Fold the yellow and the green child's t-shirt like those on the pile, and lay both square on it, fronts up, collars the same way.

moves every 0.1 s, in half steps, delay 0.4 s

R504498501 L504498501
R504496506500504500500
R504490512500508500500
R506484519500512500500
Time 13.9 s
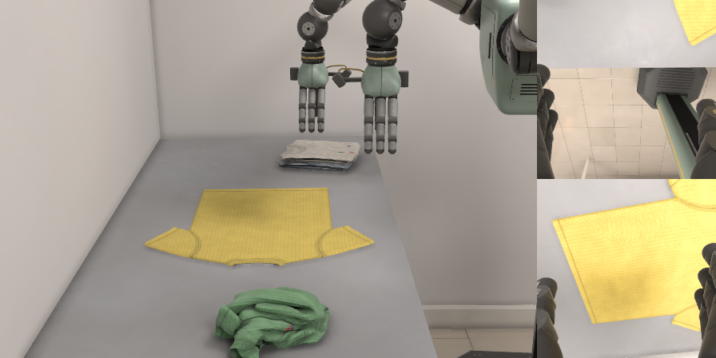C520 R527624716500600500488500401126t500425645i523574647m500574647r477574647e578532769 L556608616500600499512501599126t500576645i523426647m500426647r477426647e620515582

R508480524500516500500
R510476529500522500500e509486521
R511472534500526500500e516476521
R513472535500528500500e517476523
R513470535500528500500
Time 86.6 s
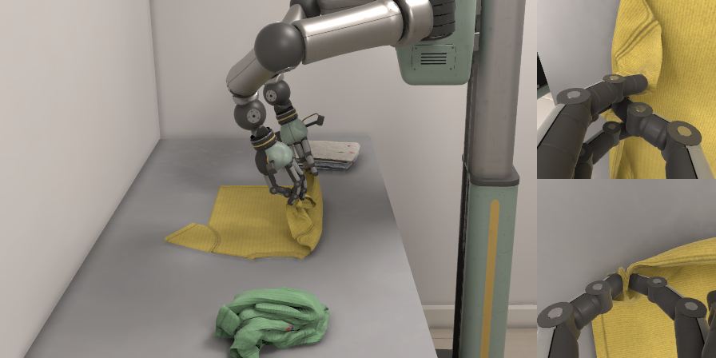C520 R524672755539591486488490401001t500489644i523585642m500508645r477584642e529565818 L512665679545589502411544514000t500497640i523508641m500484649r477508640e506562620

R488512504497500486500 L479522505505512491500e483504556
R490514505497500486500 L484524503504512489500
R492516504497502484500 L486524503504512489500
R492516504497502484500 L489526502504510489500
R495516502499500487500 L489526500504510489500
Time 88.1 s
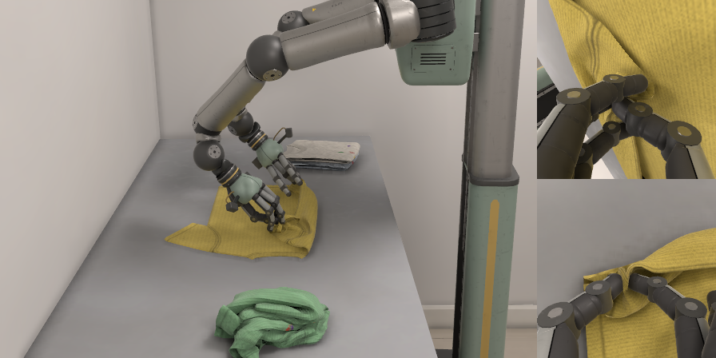C520 R517681757568570479482488402001t500489644i523585642m500508645r477584642e520578791 L501681681567574496433562541000t500497640i523508641m500484649r477508640e502574657

hold
R505496498 L504498500
hold
hold
hold
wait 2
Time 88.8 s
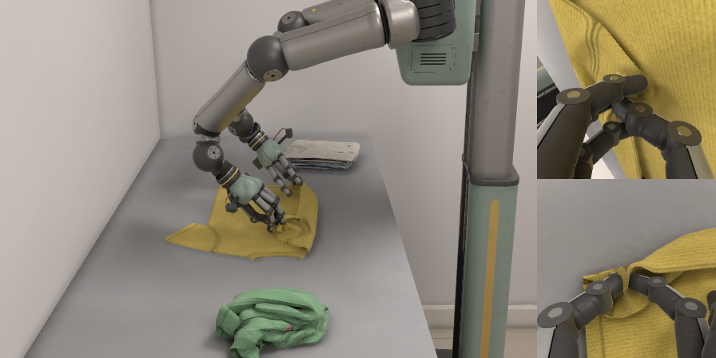C520 R517681756568570479482488402001t500489644i523585642m500508645r477584642e520577791 L501681681567574496433562541000t500497640i523508641m500484649r477508640e502574658

hold
Lt500487491m500525490
Lt500495496i500495502m500520492r500495502
Lt500507503i500487505m500512496r500487506
Lt500514505i500484506m500507497r500484506
Lt500514505m500507497
Lt500513505i500493502m500507497
Rr500501499 L503496499t500510503r500496501
R503496499t500501500i500506496m500499500r500507496 Lt500505500i500496500m500499499r500496500
Rt500497501i500513491m500503501r500513491 L503496499t500501499m500497500r500497500
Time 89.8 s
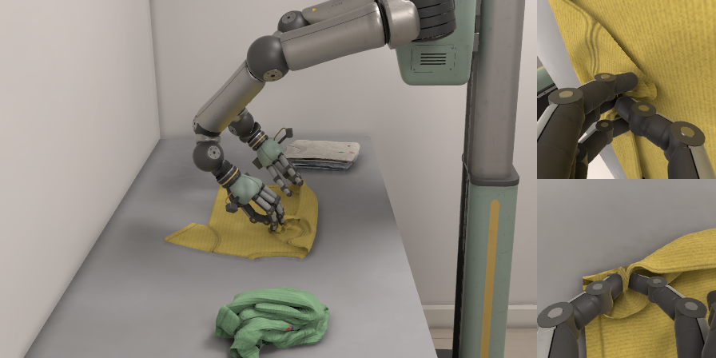C520 R517681756568570479482488402001t500489644i523585642m500508645r477584642e520577791 L501681681567574496433562541000t500504643i523495646m500487648r477495645e502574658

Rt500492501i500515490m500509501r500515489 L503496499t500502499i500495500m500494501r500495500
R504496501t500496501i500513491m500505501r500512491 L500496500t500501500i500497500m500496501r500498500
Rt500495501m500506501 L500496500t500504500i500495500m500494500r500495500
R504496500t500498500m500502500 Lt500502500i500498500m500497500r500498500
R504496500t500495500m500505500r500501499 L503496499t500505500i500495500m500495500r500495500
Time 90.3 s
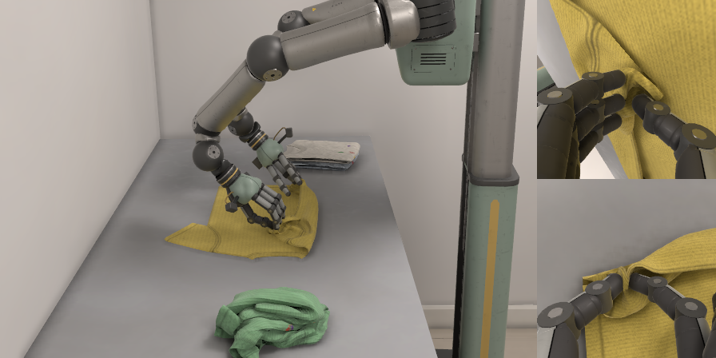C520 R517681756568570479482488402004t500488644i523593637m500510646r477593637e520577791 L501681681567574496433562541007t500514645i523489646m500490646r477489646e502574658

R503494499t500498500i500502498m500501500 L501496498t500502500i500498500m500498500r500498500
Rt500496500m500504500 L500496500t500505500i500495500m500496500r500495500
Rt500498500m500502500 L502496501t500502500i500498500m500498500r500498500
R504496501t500495500m500505500 L503496499t500505500i500495500m500495500r500495500
Rt500498500m500502500 L501496498t500502500i500498500m500498500r500498500
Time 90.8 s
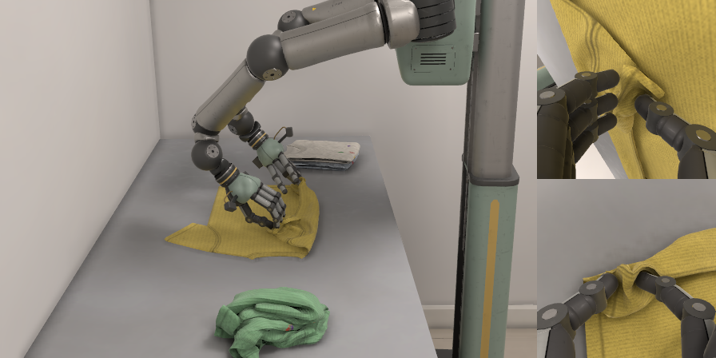C520 R517680756568570479482488402018t500481645i523601631m500517646r477602629e520577792 L500680681567574496433562541017t500518645i523483647m500483647r477483646e502573658

Rt500496500m500504500 Lt500505500i500496500m500495500r500496500
Rt500493500m500506500 Lt500506500i500495500m500495500r500495500
Rt500490500m500509500
Rt500490500m500510500 L504496500
Rm500507500
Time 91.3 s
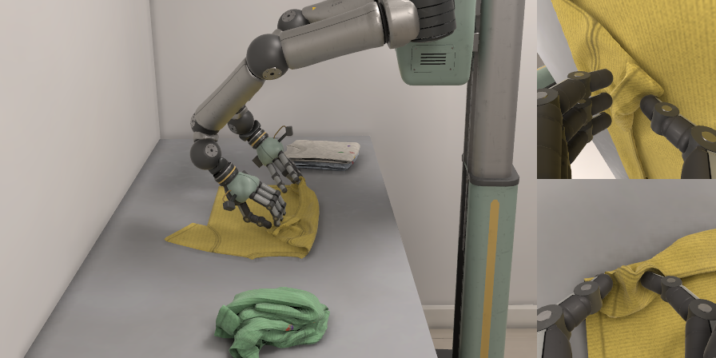C520 R517680756568570479482488402026t500477645i523601631m500521647r477602629e520576792 L499680681567574496433562541026t500522645i523478647m500479647r477479646e502573659

hold
hold
R503494499
R498482499e494482493
R494470500e489468494
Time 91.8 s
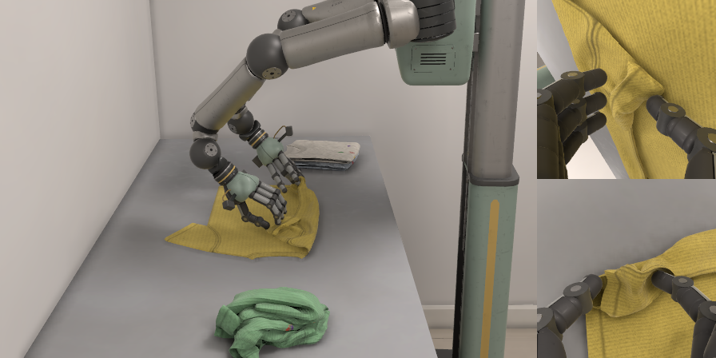C520 R517680757568570479482488402049t500466645i523601631m500533647r477602629e520576792 L499679681567574496433562541036t500528645i523474647m500474647r477474647e502573659

R494464500e491470497
R491460501e493474497
R489460500
R491460501
R494464500e494472493
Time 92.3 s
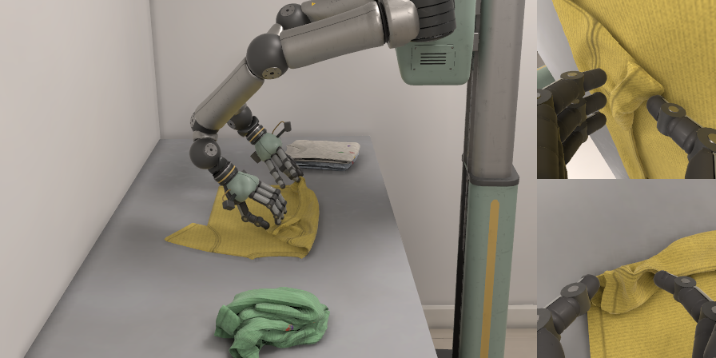C520 R516675756568570479482488402050t500466645i523601631m500533647r477602629e519571793 L499679681567574496433562541037t500528645i523474647m500474647r477474647e502573659

R496472500e492470488
R498484499
hold
hold
L507496498500502504500
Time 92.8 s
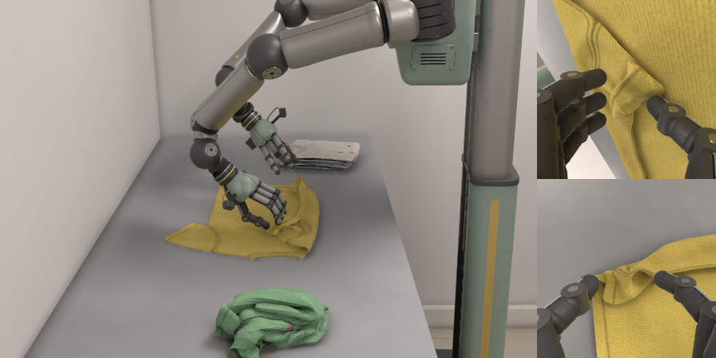C520 R512665757568570479482488402050t500466645i523601631m500533647r477602629e517563794 L499679681567574496433562541037t500528645i523474647m500474647r477474647e502573659

L509492499502502511500
L511486500503502516500
L513482500503502520500
L515482501504502525500
L516480502505504526500
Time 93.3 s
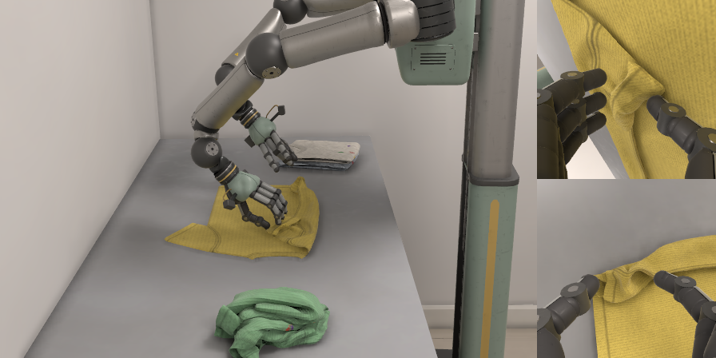C520 R512665757568570479482488402050t500466645i523601631m500533647r477602629e517562793 L500679681564577496431559542037t500528645i523474647m500474647r477474647e501571654

L518484503505504526500
L520488503505502527500
L523492502504502525500
L525496503504504525500
L522502504505504526500
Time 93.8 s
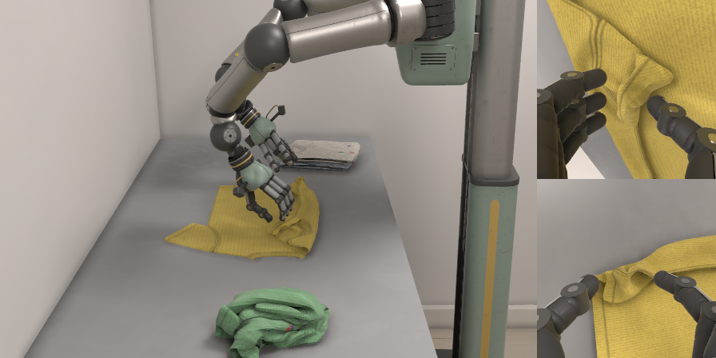C520 R512665757568570479482488402050t500466645i523601631m500533647r477602629e517562793 L503675681545589498421541547037t500528645i523474647m500474647r477474647e502563634

L522506504505504526500
L518510503504504525500
L516512502505502527500
L515514501505502526500
L513516500504504525500
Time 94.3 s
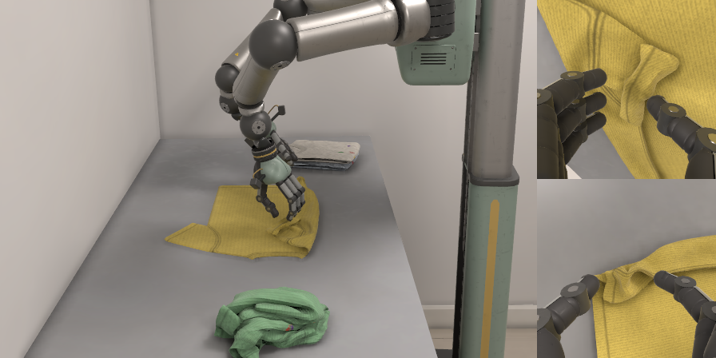C520 R512665757568570479482488402050t500466645i523601631m500533647r477602629e517562793 L508675682522597501416519550037t500528645i523474647m500474647r477474646e505561623

L510518502504504525500
L507516503504502523500
L504510501504502518500
L502508501501502513500
L497504503
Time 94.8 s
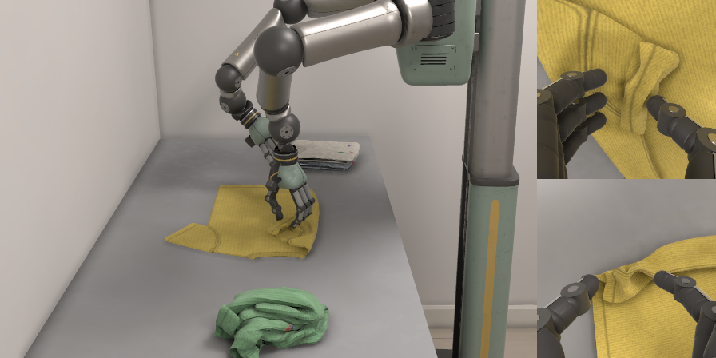C520 R512665757568570479482488402050t500466645i523601631m500533647r477602629e517562793 L511680683498600505416496554037t500528645i523474647m500474647r477474646e507565619

L493502508
L485500511
L480498514
L477498515
L477498517
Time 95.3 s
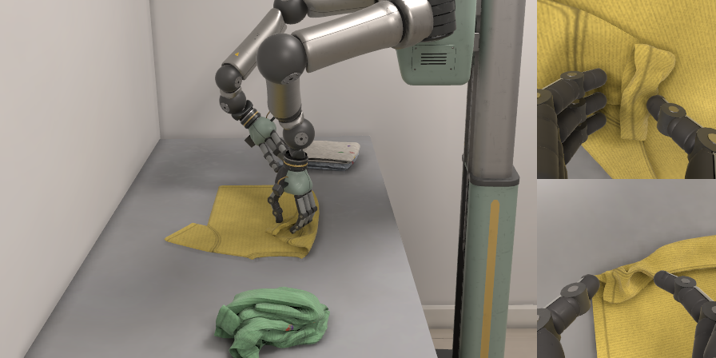C520 R512665757568570479482488402050t500466645i523601631m500533647r477602629e517562793 L510682684488599507417486554037t500528645i523474647m500474647r477474646e508567618

L474498518
L474498518
L474498518
L475498516e492496522
L474498518e492498521
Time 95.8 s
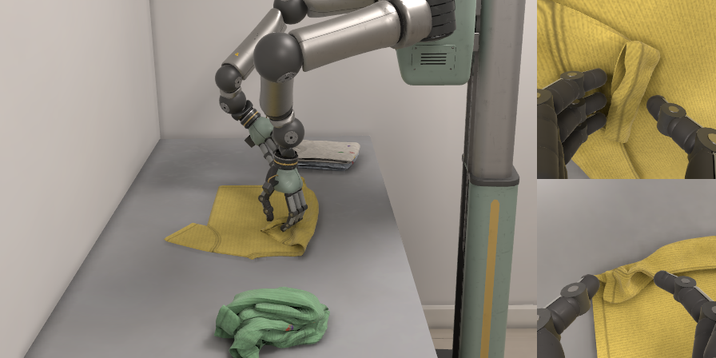C520 R512665757568570479482488402050t500466645i523601631m500533647r477602629e517562793 L503682688489599507417487554037t500528645i523474647m500474647r477474646e506567622

L474498518502500501500e494498517
L475500516
L477500517
L477498517
L475498516
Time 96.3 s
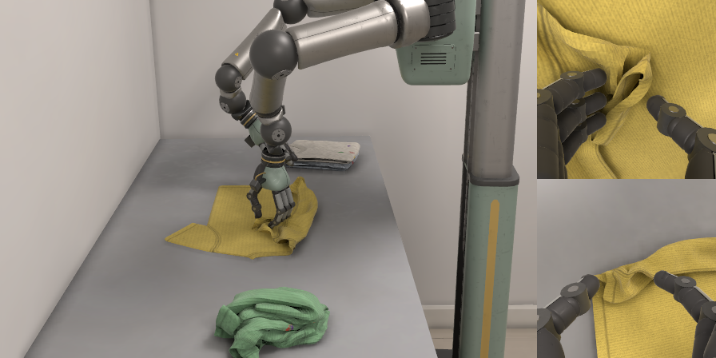C520 R512665757568570479482488402050t500466645i523601631m500533647r477602629e517562793 L495682693489599507417486554037t500528645i523474647m500474647r477474646e504566627

L475498516
L479498516
L485498511
L488496508
L488480508
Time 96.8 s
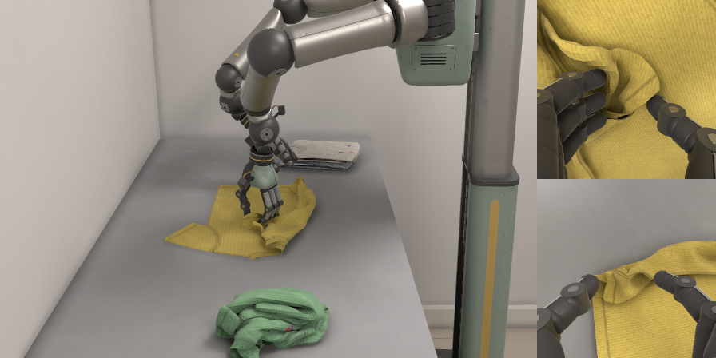C520 R512665757568570479482488402050t500466645i523601631m500533647r477602629e517562793 L488682697489599508417486554037t500528645i523474647m500474647r477474646e503566632

L483462511
L482454513
L482452513
L482450513
L485456511
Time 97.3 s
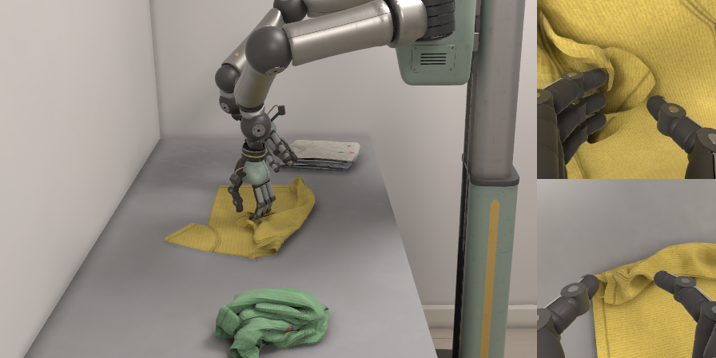C520 R512665757568570479482488402050t500466645i523601631m500533647r477602629e517562793 L483678700488599508417486554037t500528645i523474647m500474647r477474646e502564635

L493474506
L499490502
hold
hold
hold
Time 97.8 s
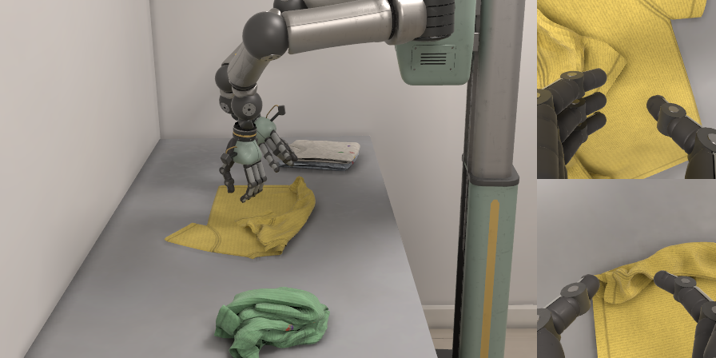C520 R512665757568570479482488402050t500466645i523601631m500533647r477602629e517562793 L479667703488599508417486554037t500528645i523474647m500474647r477474646e501558636

hold
L502500501
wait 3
Rt500498500i500501499m500502500r500499501
Rt500488503i500494505m500512503r500492507
Rt500477503i500485510m500526503r500482512
Rt500467501i500479513m500530501r500477515
Rt500471498i500484509m500528497r500479511
Rt500480497i500493503
Rt500488497i500500499m500509498
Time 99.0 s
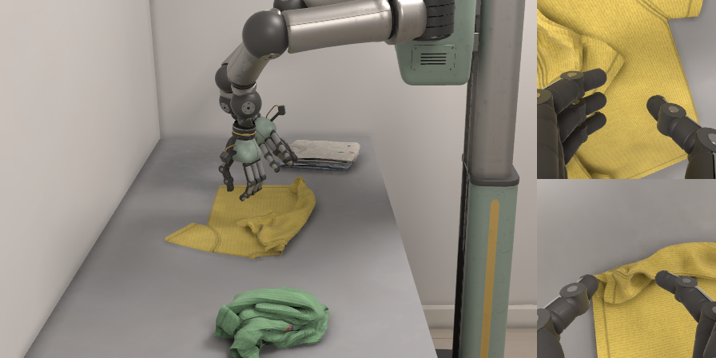C520 R512665757568570479482488402063t500460647i523597634m500540649r477598633e517562793 L479667704488599508417486554037t500528645i523474647m500474647r477474647e501558636

Rt500493497i500503497
Rt500497499i500504497
R504498500t500499499i500501498m500499500r500499500
R506498500497496501500i500502498 L503498497
R507496498497490503500i500502497m500500499 L504500495
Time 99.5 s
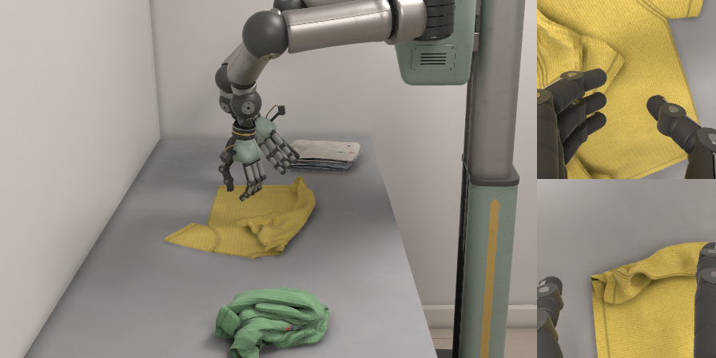C520 R512665757568570479482488402126t500427646i523573649m500573647r477574646e517562793 L479667703488599508417486554037t500528645i523474647m500474647r477474646e501558636

R507496498498488506500t500504502i500501498m500498501r500497501 L504500495498502499500
R510496497495486507500t500501500i500502497m500499500r500498500 L507500494
R511496498495484509500t500503500i500499498m500497500r500497500 L507498492
R511496498495482509500t500502500i500501499m500499500r500499500 L507500492499500497500
R514496497494480511500t500500499 L509500493
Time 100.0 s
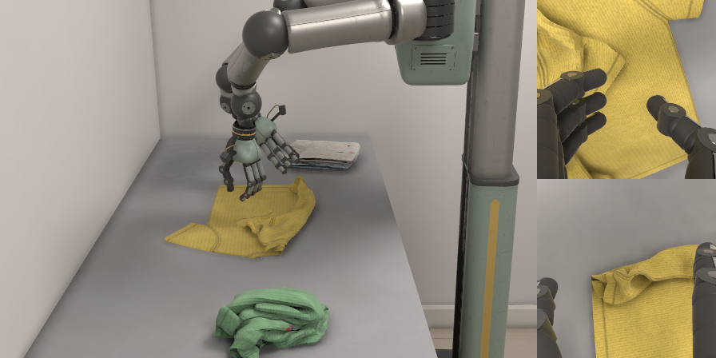C520 R513665757568571481487486402126t500425645i523571649m500573647r477573646e517561793 L479668703489599507417486554037t500528645i523474647m500474647r477474646e501558636

R515496495492478510500t500502499i500498499m500498499r500496499 L510502491499502497500
R514498497492478510500t500504500m500496500r500495500 L509502488
R514500497493478512500t500504500i500494500m500496500r500495500 L508502490498500499500t500499500i500501500e499498502
R514502497493478512500t500504500i500496500m500496500r500495500 L508502490498500499500e499496502
R513504499491476512500i500495500m500496500r500495500 L508502490499502497500
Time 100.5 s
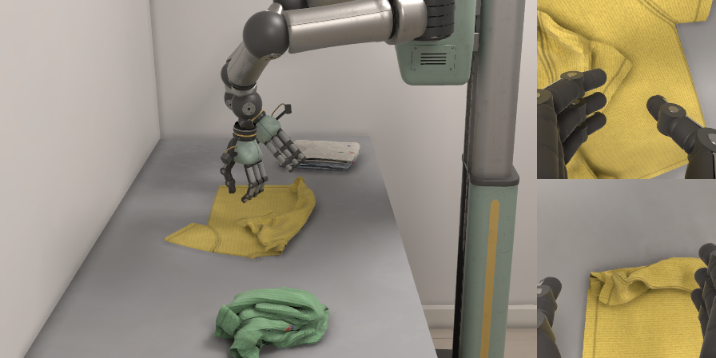C520 R515664756564576489505481402125t500429645i523571647m500571647r477570647e517557795 L481668701490599506417488555037t500528645i523474647m500474647r477474646e501558634

R511506498491476512500t500502500i500496500m500496500r500495500 L508502490
R510506497494476511500t500505500i500496500m500496500r500495500 L508504490499500497500
R510506497494478511500t500503500i500496500m500496500r500496500 L510504491
R508508496493478512500t500505500i500496500m500496500r500495500e499504504 L510506491498502499500m500501500r500501500
R507508498491476512500t500507500i500496500m500496500r500496500e501512509 L509506493497502497500
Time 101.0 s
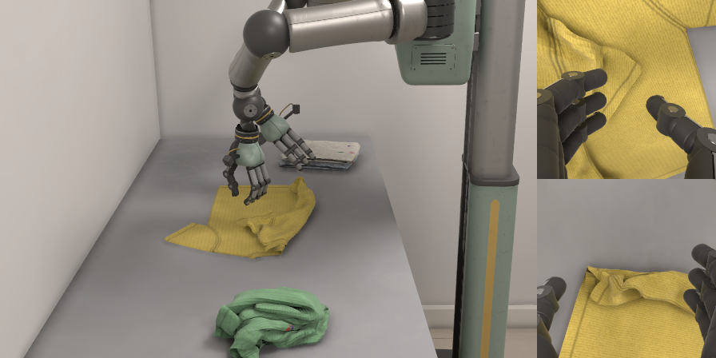C520 R518665755557582496529476407112t500434645i523563647m500564647r477561647e518554797 L482669698492600505418491556036t500527645i523474647m500474647r477474646e502558633

R508510501492476510500t500510500i500496500m500496500r500495500e504514508 L507506494
R506510500493476512500i500496500m500496500r500496500 L507506494
R505508498493478512500t500507499i500496500m500496500r500495500 L507508494498502499500
R505508498492478510500i500496500m500496500r500496500 L507508494499502497500
R507510498492476510500t500506500i500496500m500496500r500495500 L505510493499500497500t500499500i500501500
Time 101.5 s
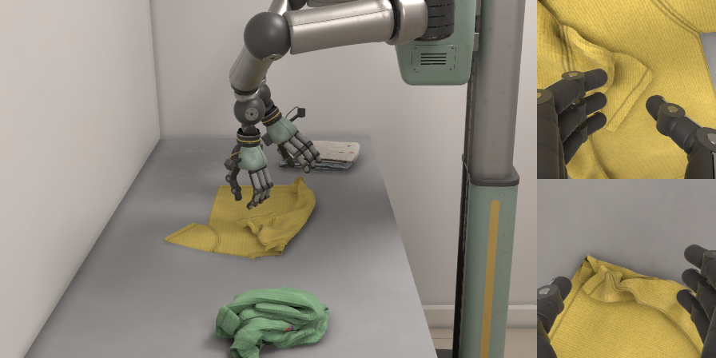C520 R519668754548588503551474418099t500441646i523557647m500558647r477555647e518555799 L484671695495600504418494557035t500527645i523474647m500474647r477475646e502559632

R506510500493476512500t500499500i500495500m500496500r500496500e503512510 L504510495498500499500
R504508500493478512500t500502500i500495500m500493500r500495500e505518515 L505510498498502499500
R506508500491478512500t500501500i500495500m500496500r500495500 L505510498499502497500
R506510500491476512500t500505500i500495500m500495500r500495500 L503510497499500497500
R506510500494476511500t500508500i500495500m500495500r500496500 L503512497499500497500
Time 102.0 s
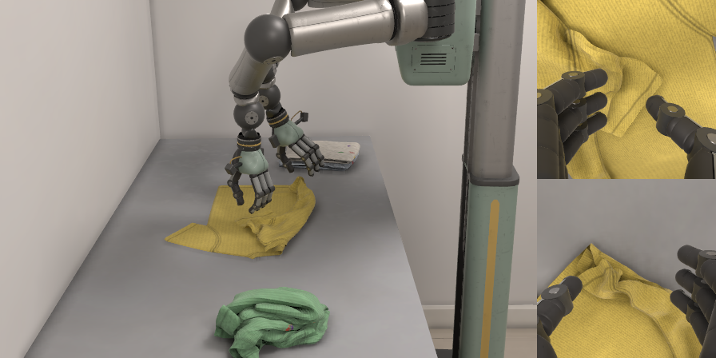C520 R520671754537593507571476434084t500450645i523552647m500552647r477548646e519555800 L485674694496600502419496558035t500527645i523475647m500475647r477475646e502560633

R504508500494478511500t500510500i500495500r500495500 L503510499498502499500m500501500r500501500
R503510499491478512500i500495500m500495500 L503510499498502499500
R504510500491476512500t500503500i500495500m500495500r500495500 L503510499499500497500
R504510501493476512500t500504500i500495500m500495500r500495500e508514518 L503510499499500497500
R504510500493478512500t500505500i500495500m500495500r500495500e514528526 L504510500
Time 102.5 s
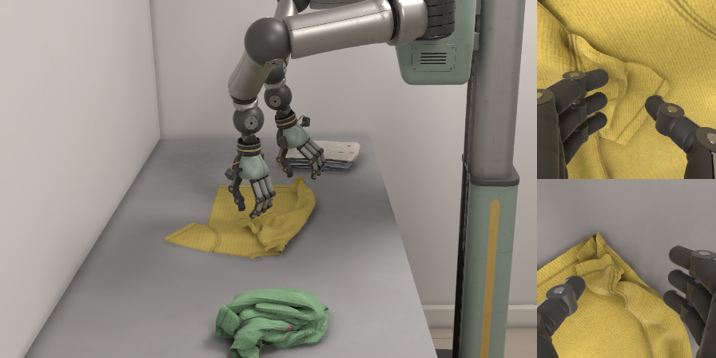C520 R521674754526596507586481453072t500455645i523544647m500544647r477541646e520556803 L486677693498600501419498559034t500527645i523475647m500475647r477475646e502562634

R504510500492478510500i500495500m500495500r500496500e516532527 L504512500498502499500
R502508501492478510500t500505500i500495500m500495500r500495500e514524525 L502510501499502497500t500499500i500501500
R502508501494482511500t500505500i500495500m500495500 L500508500
R504506500495484509500t500505500i500495500m500495500r500496500 L500506500498500499500
R504504500495486507500t500501500i500499500m500499500r500499500 L503506499
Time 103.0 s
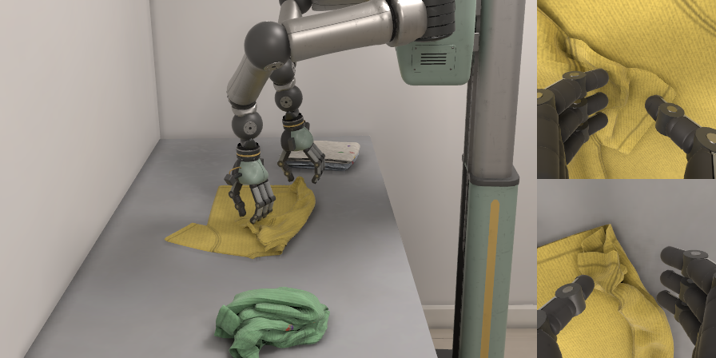C520 R521677754513599505596488474058t500462645i523537647m500537647r477535647e523560808 L486680693500600500420500560034t500527645i523475647m500475647r477476646e502564636

R502504501496488505500t500504499i500498500m500498500r500497500 L503506499
R502504501498490506500t500502500i500498500m500498500r500499500 L503504499
R503502499499494504500i500499500m500499500 L503502499
Rt500505499i500497499m500497499r500498499
R502498501t500501500i500498500m500498500r500499500
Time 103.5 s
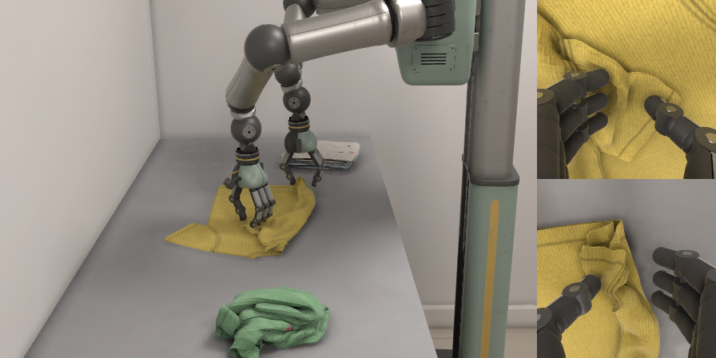C520 R521679754505600501599495490047t500467645i523532647m500532647r477530647e525562812 L486683693501600498420502560033t500526645i523476647m500475647r477476646e502566638

Rt500502500m500498500r500499500
Rt500499500i500499500
Rm500499500
hold
R500500500
hold
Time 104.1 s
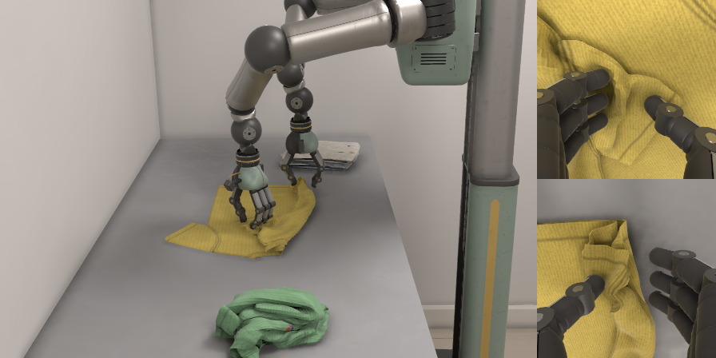C520 R521680754503600501600497494041t500470645i523528646m500528647r477528646e525562812 L486684693501600498420502560033t500526645i523476647m500475647r477476646e502566638

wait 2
R502502501 L502500501t500499500
R502504501t500503500i500498500m500498500r500499500 Lt500495499i500502500m500503500r500502500
R501506498t500501500i500499500 Lt500490497i500505499m500505499r500505499
R501506498t500504500i500496500m500496500r500496500 L503500499t500488496i500507498m500506498r500506498
Ri500498500m500498500r500498500 Lt500490497m500506499r500506499
Rt500501500i500499500r500499500 Li500504499
